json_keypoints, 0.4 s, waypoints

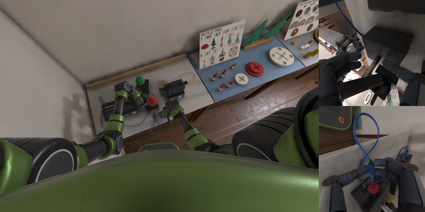R 360 -1 34, -12 71 -69, -21 67 72, 8, tips 0 -13 127, 12 11 130, -12 11 130. L 471 54 96, -39 -60 -70, 85 5 -52, 42, tips 0 30 129, 12 -29 131, -12 -29 131. Base. Camera 89 -5 984, 37 -3 -93, -9 -100 0
{"right": {"points": [375.1, -85.7, 117.7, 363.3, -9.9, 24.4, 357.5, 8.6, 44.4], "thumb": [0.0, -13.5, 126.9], "index": [11.5, 11.4, 130.4], "middle": [-11.5, 11.5, 130.3]}, "left": {"points": [518.3, 125.6, 179.8, 497.6, 55.7, 79.6, 444.8, 52.4, 111.9], "thumb": [0.0, 30.1, 129.4], "index": [11.5, -28.9, 130.6], "middle": [-11.5, -29.1, 130.8]}, "base": [0.0, 0.0, 0.000]}

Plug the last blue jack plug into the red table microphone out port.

{"right": {"points": [377.6, -85.2, 118.1, 365.0, -6.8, 27.6, 360.9, 6.5, 41.9], "thumb": [0.0, -3.8, 121.3], "index": [11.5, 1.4, 125.4], "middle": [-11.5, 2.4, 125.2]}, "left": {"points": [514.9, 120.8, 174.0, 494.5, 51.0, 73.7, 441.6, 47.6, 106.1], "thumb": [0.0, 30.5, 129.2], "index": [11.5, -29.0, 130.5], "middle": [-11.5, -29.4, 130.6]}, "base": [-0.1, 0.0, 0.000]}
